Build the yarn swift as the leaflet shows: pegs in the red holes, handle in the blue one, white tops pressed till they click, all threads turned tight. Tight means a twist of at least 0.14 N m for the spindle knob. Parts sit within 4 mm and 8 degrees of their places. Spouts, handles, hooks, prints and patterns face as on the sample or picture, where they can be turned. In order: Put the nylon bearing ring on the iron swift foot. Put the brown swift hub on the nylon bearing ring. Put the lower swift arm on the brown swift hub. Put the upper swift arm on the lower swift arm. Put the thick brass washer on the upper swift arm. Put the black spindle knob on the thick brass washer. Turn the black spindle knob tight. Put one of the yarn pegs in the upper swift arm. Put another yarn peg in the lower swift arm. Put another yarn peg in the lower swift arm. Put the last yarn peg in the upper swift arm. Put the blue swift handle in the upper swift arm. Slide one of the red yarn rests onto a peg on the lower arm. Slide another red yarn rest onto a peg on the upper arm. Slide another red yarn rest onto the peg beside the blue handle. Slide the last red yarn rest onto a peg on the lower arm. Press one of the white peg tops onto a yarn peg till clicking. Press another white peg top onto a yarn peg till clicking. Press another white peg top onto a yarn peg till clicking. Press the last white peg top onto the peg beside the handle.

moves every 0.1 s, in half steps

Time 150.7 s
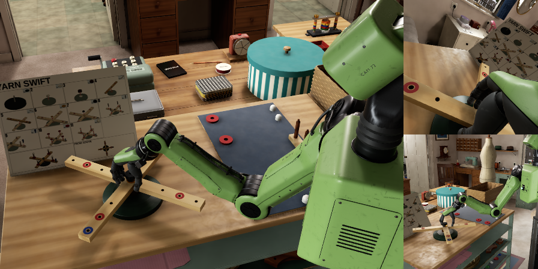C537 R455714471496600495414499551046t515517624i521577625m504577625r489585622e542697442

R511502524r498493499
Rr498491499
Rr499490499
Rr499488499
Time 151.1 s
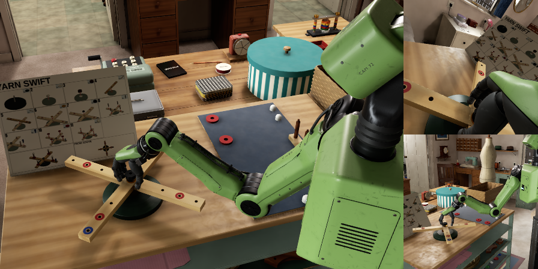C537 R456714473496600495415499553047t515516625i521577625m504580626r487585622e543697444

R509502507498504498500m500496500r500486499
R517500523498510498500r500485499
R529502535498516500500r501484498
R545502535500518500500m499493499r501486498
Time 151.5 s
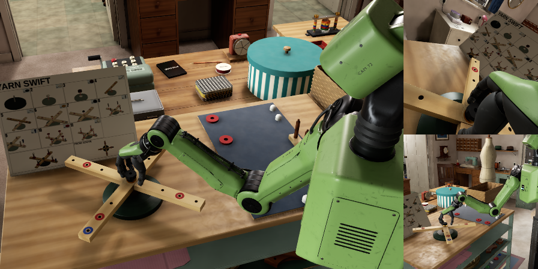C537 R457714477495600494418499557050t515516625i521578625m505584626r487575621e544697446

R545502541500520498500m499490498
R528502555498522498500i499491500m500489498r500505501
R492502553498516498500i499488500m500498500r500509501
R449500531500500500500i500496500m500502501r500508501
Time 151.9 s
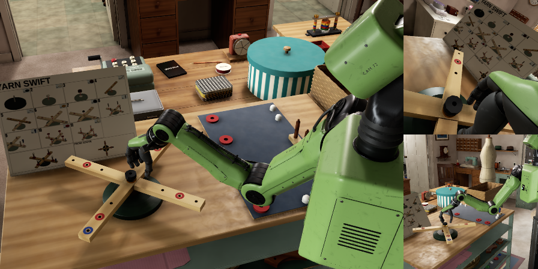C537 R460714488495600494426500567044t515516625i521576626m504574625r487575621e546696452

R431500500500488500500i500500499m500503501
R446500472500482500500i500502500m500503500
R469498451502480502500
R484498431502478502500t510508500
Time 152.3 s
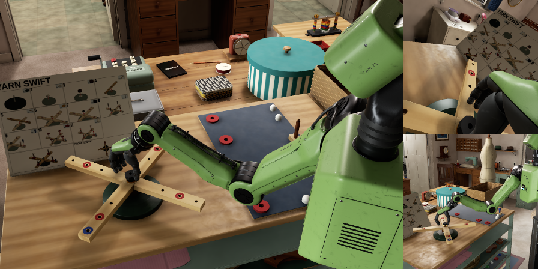C537 R451714480496600494417500556052t511511624i521578626m504578625r487578621e538692449

R499500421500478502500t510511500
R521502424500480500500t503504500
R535500455t499500500
R531498511500508500500
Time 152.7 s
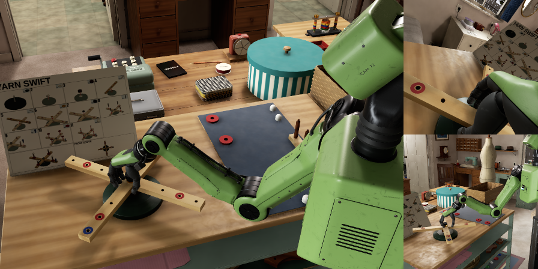C537 R455714468496600494412499547045t516517624i521578626m504578625r488578622e541697441

R522502546498520500500
R518504553498520498500
R531502549500518498500r498491499
R546502541500518500500m500496500r499491499
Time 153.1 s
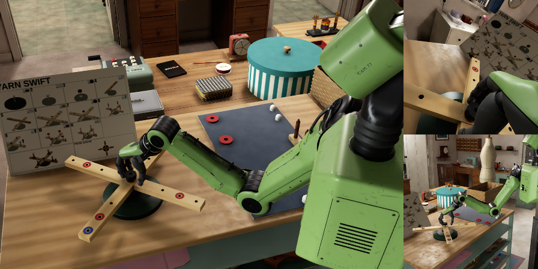C537 R457714477496600495418500557050t515517624i521578626m504584626r488579621e544697446

R545502541500520500500m499492499r500496500
R526502554498522498500i498490499m500492498r500500501
R490500553498516498500i498488499m500498499r500502501
R447500529500500500500i500496499m500501500r500502500
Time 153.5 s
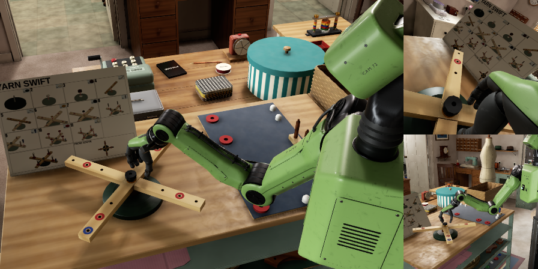C537 R460714488495600495426500567044t515517624i520576625m504576625r487577622e546696452

R432502498500488500500i501500500
R446500472500482500500
R469496451502480502500i500502500
R484496431502478502500t510507501i500501500
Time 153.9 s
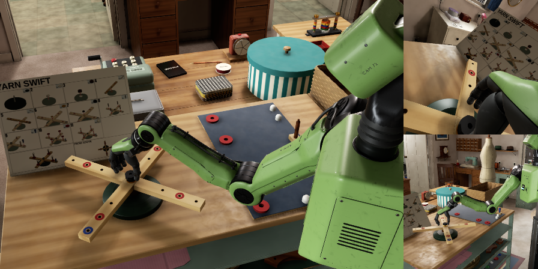C537 R451714480496600494417500556051t511511624i521577625m504577625r487578622e538692449

R498500421500478502500t510510501
R521502424500480500500t503504500
R535500457500490500500t499500500
R531500511500508500500
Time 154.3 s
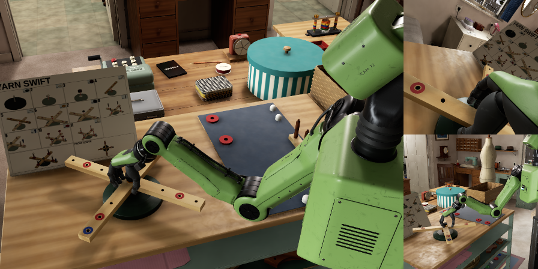C537 R455714468496600494412499548045t516517624i521577625m504577625r488579622e541697441

R517502551498520500500
R506504572498524498500
R505502565498520498500r498492499
R505498537
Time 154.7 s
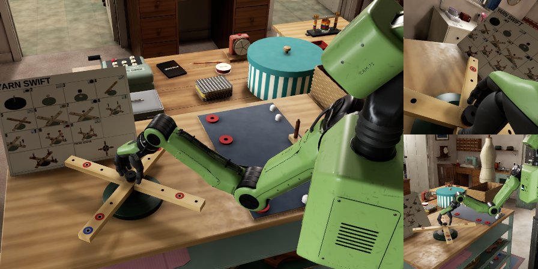C537 R456715480496600494420501559046t515516624i521577625m504578625r487578621e542695448

Rr500499500
hold
hold
Rr500501500
